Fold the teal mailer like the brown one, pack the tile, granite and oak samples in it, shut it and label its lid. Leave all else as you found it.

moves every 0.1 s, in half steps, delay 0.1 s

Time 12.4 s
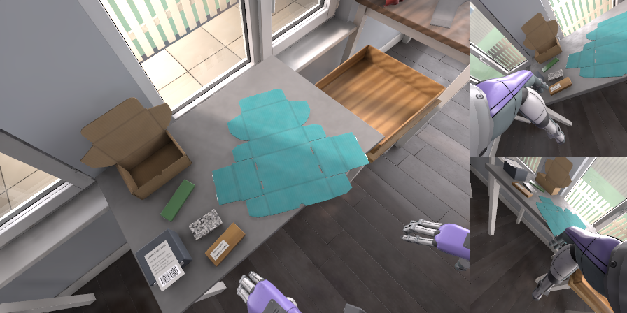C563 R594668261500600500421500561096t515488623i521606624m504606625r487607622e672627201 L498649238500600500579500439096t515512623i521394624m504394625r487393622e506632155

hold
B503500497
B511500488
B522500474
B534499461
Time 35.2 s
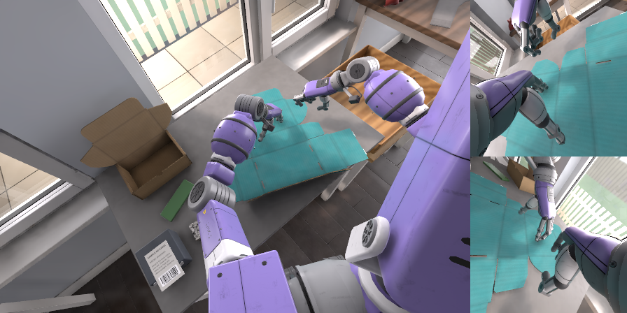C563 R542683385492600502404491528032t516515608i516579609m506544575r490541566e608643317 L505692371492599491435488425096t515512623i521394624m504394625r487393622e463644292

Re507522507 Le491524505
R500502500e505518505 L500502500e493518505
Re502512502 L500502500e496510502
hold
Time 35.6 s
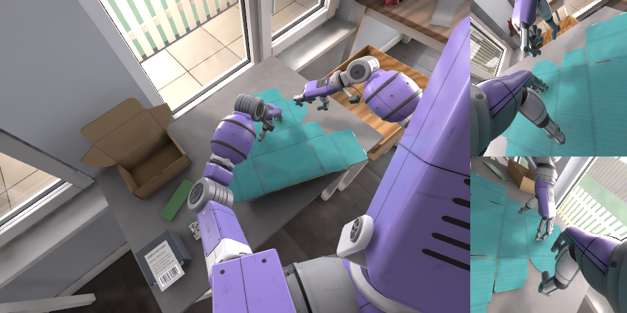C563 R542683385491600502404491528032t516515608i516579609m506544575r490541566e609647319 L505692371492599491435487425096t515512623i521394624m504394625r487393622e462648293

hold
hold
hold
hold
R491522525500494500500 L496500502500496500500
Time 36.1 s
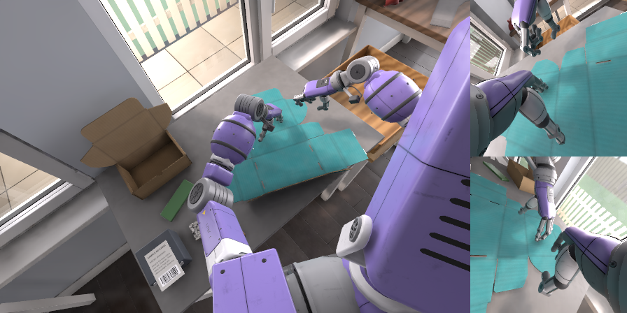C563 R542683385491600502404491528032t516515608i516579609m506544575r490541566e609647319 L505692371492599491435487425096t515512623i521394624m504394625r487393622e462648293

R482542548500488500500 L493498507500492500500
R478560553500488500500 L493500507
R483560540502492500500 L496506502
R492542521 L496518496
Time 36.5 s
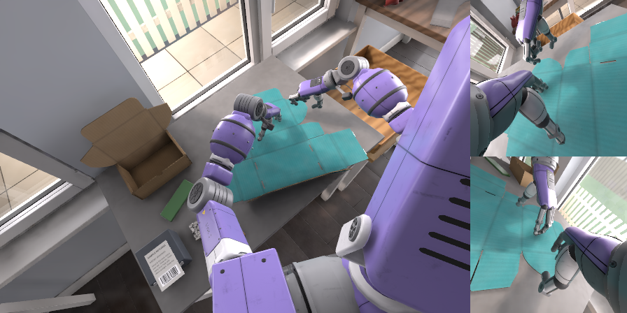C563 R538693394491600501403491521032t516515608i516579609m506544575r490541566e595644324 L504692372492599490437488423096t515512623i521394624m504394625r487393622e462648293

L493528495
R500502502 L493528493
Lm500500501
L496524496494500503500m500501502
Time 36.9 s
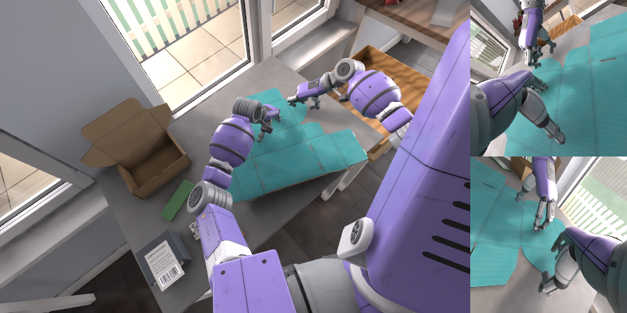C563 R538695394491600502403491521032t516515608i516579609m506544575r490541566e593644324 L504693372494600494437491423096t515512623i521394624m504393624r487393622e461649291

hold
L495522495
Lm499501503
hold
